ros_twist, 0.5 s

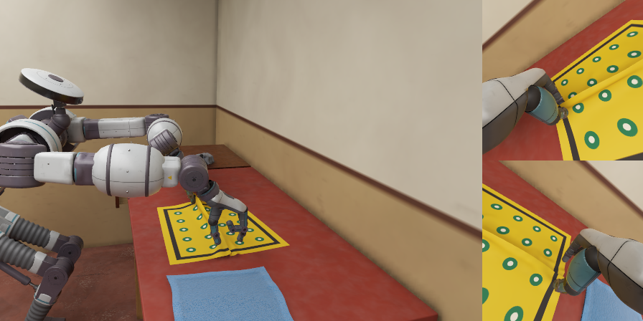R 825 -650 850, 1 0 -100, 98 18 1, 31, tips 21 23 153, 21 94 155, 8 55 93. L 745 -289 840, 0 -1 -100, -98 -18 1, 0, tips 22 -50 152, 25 -69 154, 9 -56 79. Base. Camera 655 -1689 1379, 18 95 -26, 98 -18 4

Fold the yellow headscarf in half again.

right_twist: {linear: {x: -0.004, y: 0.012, z: -0.025}, angular: {x: 0.01, y: 0.02, z: 0.00}}
right_gripper: {position: 0.038}
right_thumb: {thumb_x: 0.000, thumb_y: -0.002, thumb_z: 0.000}
right_index: {index_x: 0.001, index_y: 0.002, index_z: 0.000}
right_middle: {middle_x: 0.000, middle_y: 0.000, middle_z: 0.000}
left_twist: {linear: {x: 0.000, y: 0.000, z: 0.000}, angular: {x: 0.00, y: 0.00, z: 0.00}}
left_gripper: {position: 0.000}
left_thumb: {thumb_x: 0.000, thumb_y: 0.000, thumb_z: 0.000}
left_index: {index_x: 0.000, index_y: 0.000, index_z: 0.000}
left_middle: {middle_x: 0.000, middle_y: 0.000, middle_z: 0.000}
cmd_vel: {linear: {x: 0.000, y: 0.000}, angular: {z: 0.000}}
